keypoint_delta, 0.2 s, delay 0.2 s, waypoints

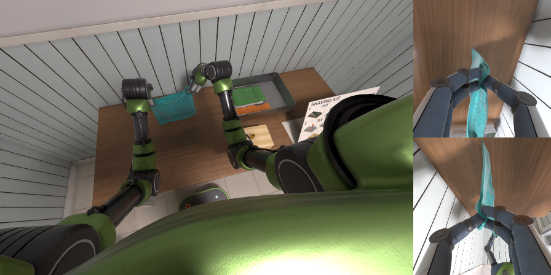R -89 584 554, -58 81 2, 13 12 -98, 0, tips 0 -5 141, 12 7 144, -12 6 145. L -284 605 489, -7 98 21, -30 -22 93, 0, tips 0 9 143, 12 -8 145, -12 -8 145. Base. Camera 859, 0 90 43, 100 0 0

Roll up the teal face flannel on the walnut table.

R508525474504502491505501491t500511494i500491496m500490496 L508523477502502489502501489t500486493i500512495m500512495 B500500500
